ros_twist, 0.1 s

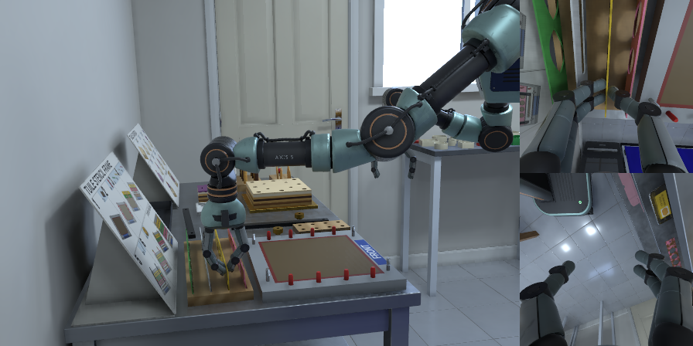R 345 -300 123, 1 0 -100, 100 3 1, 86, tips 0 -55 146, 12 49 147, -12 48 147. L 606 408 59, 4 -8 -100, -86 -51 0, 0, tips 0 9 146, 12 -8 147, -12 -8 147. Base. Camera 176 1298 450, 36 -91 -20, -93 -36 -3

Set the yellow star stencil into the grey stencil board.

right_twist: {linear: {x: 0.001, y: -0.001, z: 0.004}, angular: {x: 0.00, y: 0.00, z: 0.00}}
right_gripper: {position: 0.070}
right_thumb: {thumb_x: 0.000, thumb_y: 0.023, thumb_z: 0.000}
right_index: {index_x: 0.000, index_y: -0.038, index_z: -0.053}
right_middle: {middle_x: 0.000, middle_y: -0.039, middle_z: -0.053}
left_twist: {linear: {x: 0.002, y: -0.001, z: 0.008}, angular: {x: 0.00, y: 0.00, z: 0.00}}
left_gripper: {position: 0.000}
left_thumb: {thumb_x: 0.000, thumb_y: -0.071, thumb_z: -0.049}
left_index: {index_x: 0.000, index_y: 0.053, index_z: -0.030}
left_middle: {middle_x: 0.000, middle_y: 0.053, middle_z: -0.031}
cmd_vel: {linear: {x: 0.000, y: 0.000}, angular: {z: 0.00}}
